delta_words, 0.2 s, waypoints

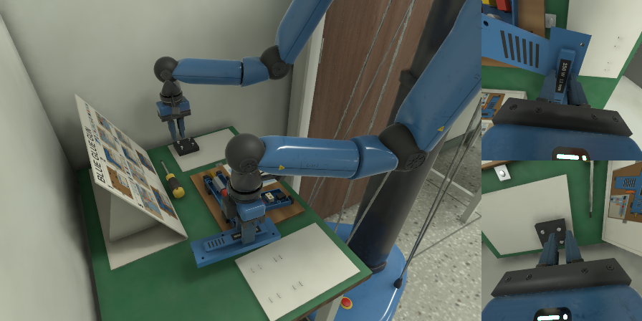R -216 570 860, 0 100 0, -88 0 -47, 18. L 4 564 448, 0 100 0, 38 0 -92, 25. Base. Camera 1432, -1 62 78, 100 1 0

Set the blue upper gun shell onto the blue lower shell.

L left 7 up 1 away 27 tipaway 1 cw 15 close 13 B500500500
